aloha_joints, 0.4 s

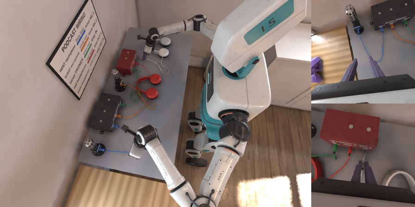R joints 56 60 -64 86 -115 67 27, 566 -404 840, 33 -1 -94, -4 -100 0, 12. L joints 98 70 -92 119 -102 84 41, 468 330 999, 32 7 -94, -13 -99 -11, 45. Torso joints 383. Base. Camera 315 481 1854, 8 -44 -89, -99 -16 -1
[1.716, 1.223, -1.614, 2.078, -1.776, 1.462, 0.718, 0.36, 0.978, 1.040, -1.121, 1.494, -2.006, 1.171, 0.476, 0.10, 0.383, 0.000, 0.000, 0.000]

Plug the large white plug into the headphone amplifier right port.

[1.716, 1.224, -1.614, 2.078, -1.776, 1.462, 0.718, 0.36, 0.992, 0.996, -1.124, 1.429, -2.018, 1.165, 0.452, 0.00, 0.383, 0.000, 0.000, 0.000]
